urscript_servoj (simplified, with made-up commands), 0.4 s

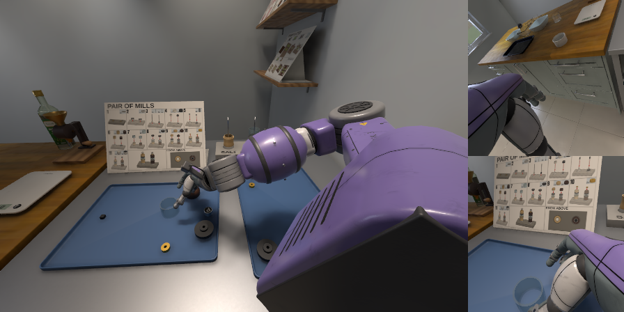R joints -46 102 51 129 24 -49 137, 514 -269 976, 43 48 -76, 74 -67 0, 46, tips 15 5 124, 15 88 125, 7 43 74, -10 40 66. L joints 13 66 65 113 81 -108 1, 328 498 1136, 0 0 -100, -100 0 0, 96, tips 15 12 123, 21 -106 124, 4 -106 125, -13 -107 122. Torso joints 436. Base. Head -52 31. Camera 140 -71 1343, 53 -67 -51, -78 -62 0
right: servoj([-0.8001, 1.7747, 0.8911, 2.2451, 0.4163, -0.8564, 2.3864])
right: rq_move(134)
right: set_thumb([0.015, 0.005, 0.124])
right: set_index([0.015, 0.088, 0.125])
right: set_middle([0.007, 0.043, 0.074])
right: set_ring([-0.010, 0.040, 0.066])
left: servoj([0.2215, 1.1568, 1.1422, 1.9666, 1.4098, -1.8799, 0.0174])
left: rq_move(0)
left: set_thumb([0.015, 0.012, 0.123])
left: set_index([0.021, -0.106, 0.124])
left: set_middle([0.004, -0.106, 0.125])
left: set_ring([-0.013, -0.107, 0.122])
set_torso([0.436])
set_base([0.000, 0.000, 0.0000])
set_head([-0.8996, 0.5389])

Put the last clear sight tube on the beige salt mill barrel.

right: servoj([-0.8852, 1.8947, 0.8884, 2.1775, 0.3260, -0.8530, 2.5161])
right: set_thumb([0.015, 0.004, 0.124])
right: set_middle([0.007, 0.043, 0.073])
right: set_ring([-0.010, 0.040, 0.065])
left: servoj([0.2217, 1.1564, 1.1433, 1.9674, 1.4100, -1.8809, 0.0176])
set_base([0.000, 0.000, 0.0003])
set_head([-0.8980, 0.5391])
